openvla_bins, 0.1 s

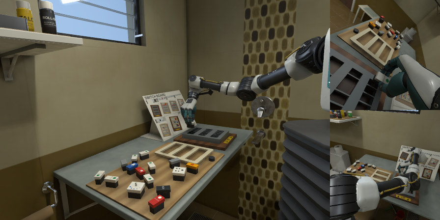R 148 70 1126, 1 99 13, -54 12 -83, 18, tips 16 31 123, 24 63 125, 7 64 124, -10 43 56, -22 41 51. Base. Camera 393, -4 -98 -18

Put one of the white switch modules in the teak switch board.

128 136 130 128 128 128 8 128 128 128 128 128 128 128 128 128 128 128 128 128 128 128 128 128 128
